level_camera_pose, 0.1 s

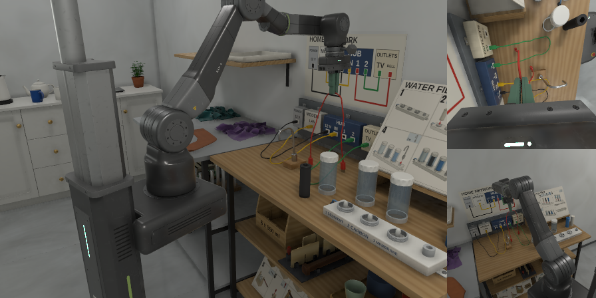R 388 237 1288, 2 100 -5, -89 0 -45, 3. Base. Camera 1344, -1 33 94, 100 3 0
R597559572502600495411500455003 B500500500

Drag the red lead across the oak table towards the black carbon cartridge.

R591566568502600495411500455000
